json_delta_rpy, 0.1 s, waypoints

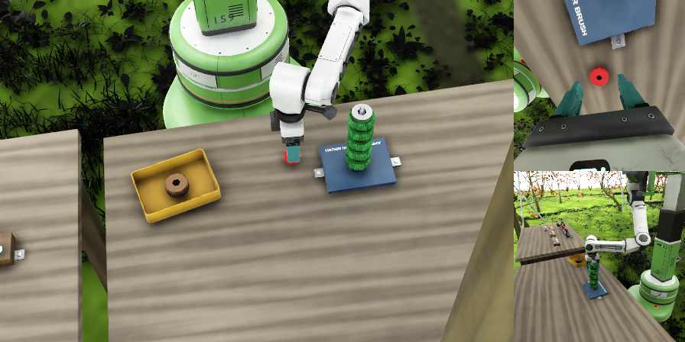R 727 58 62, 0 0 -100, 99 -12 0, 64. Base. Camera 1765 -123 1522, -56 5 -83, 18 98 -6

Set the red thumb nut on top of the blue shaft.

{"arm": {"position": {"x": 0.0, "y": 0.0, "z": -10.1}, "rotation": {"roll": 0.5, "pitch": -0.4, "yaw": -0.7}}, "base": {"forward": 0.6, "left": -0.2, "turn_left": 0.0}}
